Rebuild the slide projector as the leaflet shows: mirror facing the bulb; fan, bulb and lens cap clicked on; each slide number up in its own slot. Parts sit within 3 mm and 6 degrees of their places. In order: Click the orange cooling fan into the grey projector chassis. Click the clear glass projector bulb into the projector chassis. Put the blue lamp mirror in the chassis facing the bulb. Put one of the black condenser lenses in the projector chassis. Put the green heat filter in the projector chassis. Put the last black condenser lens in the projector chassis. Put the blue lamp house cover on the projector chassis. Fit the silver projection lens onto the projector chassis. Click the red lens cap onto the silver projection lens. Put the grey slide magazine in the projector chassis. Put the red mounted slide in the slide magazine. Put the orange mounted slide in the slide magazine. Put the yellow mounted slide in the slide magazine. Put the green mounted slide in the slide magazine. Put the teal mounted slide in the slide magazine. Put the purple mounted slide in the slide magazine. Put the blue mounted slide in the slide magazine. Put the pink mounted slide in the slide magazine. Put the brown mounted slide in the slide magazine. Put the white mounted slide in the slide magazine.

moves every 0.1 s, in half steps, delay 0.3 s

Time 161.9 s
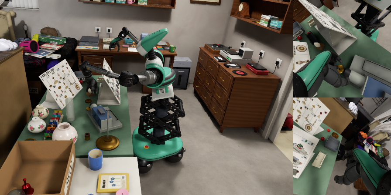C527 R439661801500600500400500504040t515509624i515584625m507544574r490540566l478539559e515666842 L422697639519589459491460409037t515489624i515417626m506457574r490460566l479461560e484651606

L508464501506466511500
L512460499504466512500
L514456499504464512500
L514450502504464512500
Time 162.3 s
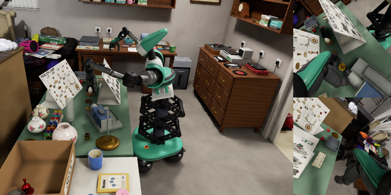C527 R439661801500600500400500504040t515509624i515584625m507544574r490540566l478539559e515667842 L424692639522591466515462409037t515489624i515417626m506457574r490460566l479461560e489651602

L516448501504464509500
L514448499506464511500
L513452500504466512500
L513460500503466510500
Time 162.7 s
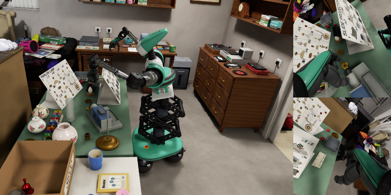C527 R439661801500600500400500504040t515509624i515584625m507544574r490540566l478539559e515667842 L427681639521595476545468417037t515489624i515417626m506457574r490460566l479461560e497651597

L510468500503464510500e527498490
L509474498504464512500
L507476500506466511500
L507480500506466511500
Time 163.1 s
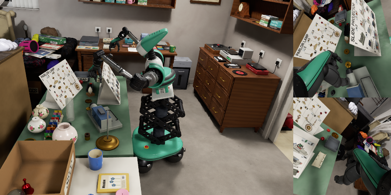C527 R439661801500600500400500504040t515509624i515584625m507544574r490540566l478539559e515667842 L429673640519597483565474428037t515489624i515417626m506457574r490460566l479461560e502651595

L507482500504464512500
L507482500503464510500
L506484498503464510500
L506486498504466512500
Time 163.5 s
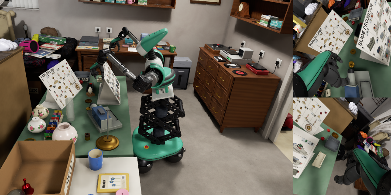C527 R439661801500600500400500504040t515509624i515584625m507544574r490540566l478539559e515667842 L430668640513599491585484450037t515489624i515417626m506457574r490460566l479461560e508653592

L506486498504466512500
L504486499503464510500
L504490499503466510500
L506492501504472509500
